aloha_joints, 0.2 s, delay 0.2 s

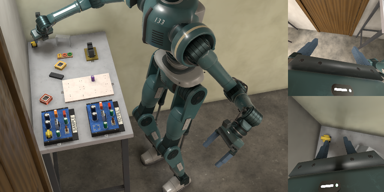R joints 37 56 -42 65 -147 78 88, 475 -610 875, 4 -52 -85, -99 -13 3, 47. L joints -35 16 84 117 -96 90 -66, 174 559 1016, 75 -3 -66, -24 -94 -23, 110. Torso joints 478. Base. Camera 848 1212 2300, -34 -59 -73, -87 49 0
[-0.606, 0.280, 1.469, 2.050, -1.681, 1.577, -1.144, 1.00, 0.648, 0.976, -0.731, 1.132, -2.563, 1.370, 1.534, 0.43, 0.478, 0.000, 0.000, 0.000]

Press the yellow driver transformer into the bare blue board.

[-0.607, 0.280, 1.469, 2.050, -1.682, 1.576, -1.144, 1.00, 0.540, 1.140, -0.767, 1.270, -2.386, 1.011, 0.976, 0.43, 0.478, 0.000, 0.000, 0.000]
